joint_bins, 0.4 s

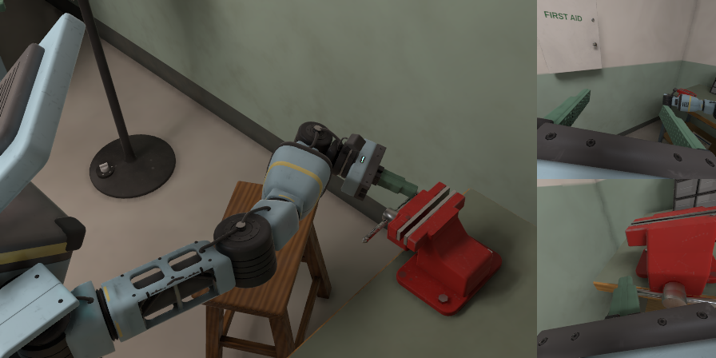R joints 123 22 -100 51 23 -92 -80, 762 -411 915, 38 -88 -29, -92 -40 -1, 0. L joints 41 93 54 131 -80 52 20, 399 291 1269, 87 -49 -8, -50 -84 -20, 110. Torso joints 298. Camera -45 -965 1999, 44 52 -73, 71 -70 -8

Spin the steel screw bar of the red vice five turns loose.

118 126 127 123 124 133 136 1 127 129 127 128 127 127 129 255 128
